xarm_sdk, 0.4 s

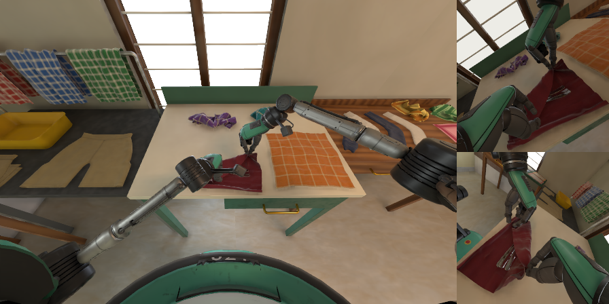R 481 -78 932, -8 -1 -100, 4 100 -1, 0, tips 14 39 126, 16 52 126, 6 45 63, -11 43 56, -22 42 51. L 381 30 913, 2 -16 -99, -100 4 -2, 1, tips 15 -35 123, 16 -58 125, 7 -44 74, -10 -40 65, -22 -39 59. Base. Head 0 48. Camera 96 0 1392, 64 0 -77, 0 -100 0
right.set_servo_cartesian([481.0, -78.1, 931.8, -179.5, -4.5, 177.8])
right.set_gripper_position(0)
right.move_thumb(14.1, 39.1, 125.9)
right.move_index(16.5, 51.9, 125.8)
right.move_middle(6.4, 45.0, 62.6)
right.move_ring(-10.5, 42.7, 55.7)
right.move_little(-22.0, 41.6, 51.1)
left.set_servo_cartesian([380.5, 29.9, 913.4, -178.7, -8.9, -92.2])
left.set_gripper_position(7)
left.move_thumb(15.4, -35.0, 123.5)
left.move_index(16.0, -57.8, 124.6)
left.move_middle(6.6, -43.7, 73.5)
left.move_ring(-9.9, -40.4, 65.4)
left.move_little(-21.6, -39.1, 59.3)
base.move(0.0, 0.0, 0.0)
head.move(0.1, 48.1)

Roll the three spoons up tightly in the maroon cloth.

right.set_gripper_position(4)
right.move_thumb(16.6, 59.2, 119.0)
right.move_index(20.2, 33.6, 118.4)
right.move_middle(6.4, 44.8, 63.2)
right.move_ring(-10.8, 43.0, 55.4)
right.move_little(-21.3, 40.7, 51.7)
left.set_servo_cartesian([381.2, 9.0, 886.8, -175.9, -10.2, -91.0])
left.set_gripper_position(0)
left.move_thumb(14.5, -34.6, 123.9)
left.move_index(15.2, -59.5, 125.3)
left.move_middle(5.8, -43.8, 74.6)
left.move_ring(-9.8, -40.2, 66.6)
left.move_little(-21.0, -39.0, 60.0)
base.move(-0.2, 0.0, 0.0)
